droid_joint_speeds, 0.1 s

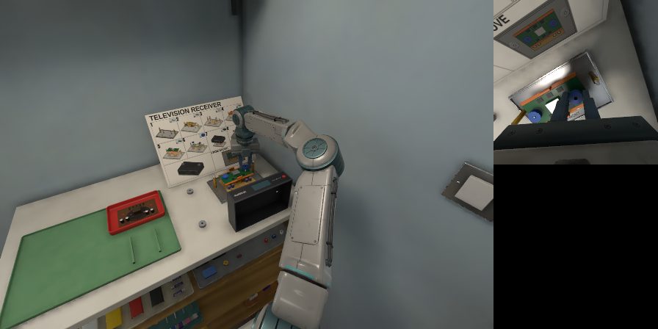R joints 54 64 70 69 -59 82 -149, 643 -246 915, 0 -1 -100, -39 -92 1, 23. Torso joints 460. Base. Camera 0 107 1485, 69 -39 -61, -49 -87 0

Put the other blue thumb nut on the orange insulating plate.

[0.01, 0.00, 0.00, -0.02, 0.00, 0.00, -0.02, 0.82, 0.000, 0.000, 0.000, 0.00]
